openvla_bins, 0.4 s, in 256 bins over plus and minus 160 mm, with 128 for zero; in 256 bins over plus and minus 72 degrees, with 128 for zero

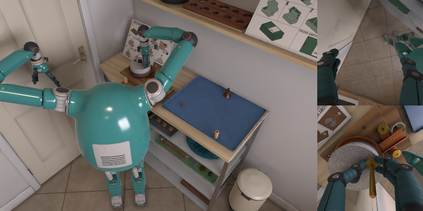R -87 -276 1622, 0 69 73, 27 70 -66, 15, tips 0 -15 144, 12 16 146, -12 17 146. L -653 -133 1446, 1 69 73, 97 17 -17, 126, tips 0 75 145, 12 -74 147, -12 -74 147. Base. Camera 1198, 0 -69 -73

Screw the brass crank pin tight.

129 128 128 128 185 189 1 128 128 128 128 128 128 128 128 128 128 128 128 128 128 128 255 128 128 128 128 128 128 128 128 128 128 128 128
